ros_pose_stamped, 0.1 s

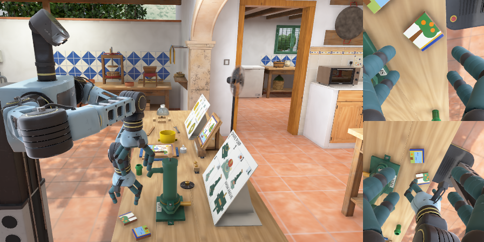R 380 -198 301, 0 0 -100, -92 -38 0, 67, tips 19 -42 131, 19 42 131, -19 41 131, -19 -42 131. L 327 -61 101, 4 18 -98, -98 18 0, 67, tips 18 42 132, 19 -42 131, -19 -41 131, -19 41 131. Base. Camera 476 -1021 706, 6 96 -29, 100 -6 1
right_pose: {position: {x: 0.3799, y: -0.1975, z: 0.3014}, orientation: {x: 0.832, y: -0.555, z: 0.000, w: 0.001}}
right_gripper: {position: 0.0672}
right_thumb: {thumb_x: 0.0186, thumb_y: -0.0417, thumb_z: 0.1307}
right_index: {index_x: 0.0186, index_y: 0.0417, index_z: 0.1312}
right_middle: {middle_x: -0.0186, middle_y: 0.0413, middle_z: 0.1309}
right_ring: {ring_x: -0.0186, ring_y: -0.0418, ring_z: 0.1310}
left_pose: {position: {x: 0.3269, y: -0.0608, z: 0.1006}, orientation: {x: -0.636, y: 0.766, z: 0.058, w: 0.072}}
left_gripper: {position: 0.0672}
left_thumb: {thumb_x: 0.0185, thumb_y: 0.0418, thumb_z: 0.1315}
left_index: {index_x: 0.0186, index_y: -0.0416, index_z: 0.1313}
left_middle: {middle_x: -0.0186, middle_y: -0.0411, middle_z: 0.1313}
left_ring: {ring_x: -0.0186, ring_y: 0.0409, ring_z: 0.1315}
base: {forward: 0.0000, left: 0.0000, turn_left: 0.000}

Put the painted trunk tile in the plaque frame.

right_pose: {position: {x: 0.3794, y: -0.1973, z: 0.3015}, orientation: {x: 0.832, y: -0.555, z: 0.000, w: 0.001}}
right_gripper: {position: 0.0674}
right_thumb: {thumb_x: 0.0186, thumb_y: -0.0418, thumb_z: 0.1307}
right_index: {index_x: 0.0186, index_y: 0.0412, index_z: 0.1310}
right_middle: {middle_x: -0.0186, middle_y: 0.0415, middle_z: 0.1309}
right_ring: {ring_x: -0.0186, ring_y: -0.0419, ring_z: 0.1310}
left_pose: {position: {x: 0.3266, y: -0.0604, z: 0.1059}, orientation: {x: -0.795, y: 0.605, z: 0.030, w: 0.022}}
left_gripper: {position: 0.0673}
left_thumb: {thumb_x: 0.0185, thumb_y: 0.0416, thumb_z: 0.1315}
left_index: {index_x: 0.0186, index_y: -0.0418, index_z: 0.1308}
left_middle: {middle_x: -0.0186, middle_y: -0.0414, middle_z: 0.1313}
left_ring: {ring_x: -0.0186, ring_y: 0.0404, ring_z: 0.1315}
